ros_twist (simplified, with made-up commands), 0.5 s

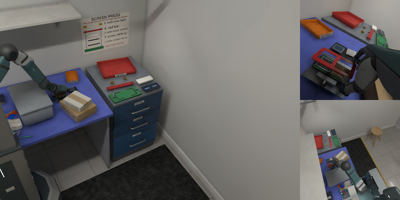R 299 -503 52, 32 -1 -95, -2 -100 0, 26, tips 17 19 107, 17 75 107, 6 44 63. Base. Camera -1228 -138 1343, 59 -47 -66, -55 -83 9

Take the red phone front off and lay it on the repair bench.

twist: {linear: {x: 0.094, y: -0.013, z: 0.011}, angular: {x: 0.01, y: -0.01, z: 0.13}}
gripper: {position: 0.011}
thumb: {thumb_x: 0.000, thumb_y: -0.010, thumb_z: 0.003}
index: {index_x: -0.003, index_y: 0.008, index_z: 0.004}
middle: {middle_x: 0.000, middle_y: 0.002, middle_z: 0.000}
cmd_vel: {linear: {x: 0.000, y: 0.000}, angular: {z: 0.000}}
